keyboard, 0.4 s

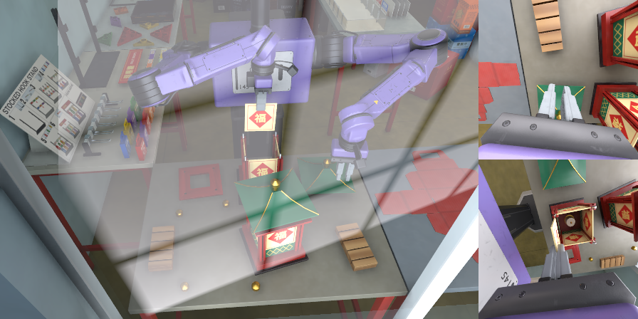R 43 659 926, -4 100 0, 5 0 -100, 2. L 283 789 740, 0 100 0, -99 0 14, 16. Base. Camera 971, -3 69 72, 100 4 0

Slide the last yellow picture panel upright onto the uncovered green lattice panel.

R> f3 s1 x2
